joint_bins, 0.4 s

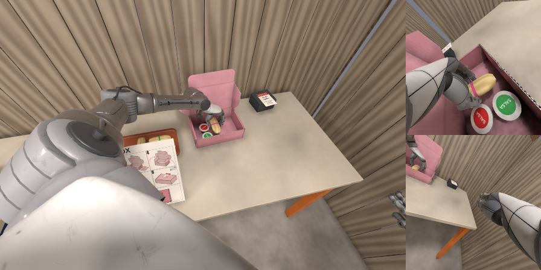R joints -9 35 -1 136 43 -61 -3, 497 -299 1041, 30 17 -94, 82 47 34, 36, tips 30 105 101, 29 152 109, 5 162 115, -19 157 105. L joints 32 54 -52 75 80 -33 -22, 660 410 843, -1 -1 -100, -81 58 0, 39, tips 14 -23 134, 25 -78 136, 7 -79 135, -11 -78 131. Torso joints 890. Base. Head 39 52. Camera 113 48 1582, 48 39 -79, 63 -78 0

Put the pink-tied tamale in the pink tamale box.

128 128 128 128 128 128 128 89 128 128 128 128 128 128 128 128 128 128 128 128 128 113 129 103 140 132 103 59 129 130 129 128 128 128 128 128 128 128 128 128 128 128 128 128 128 128
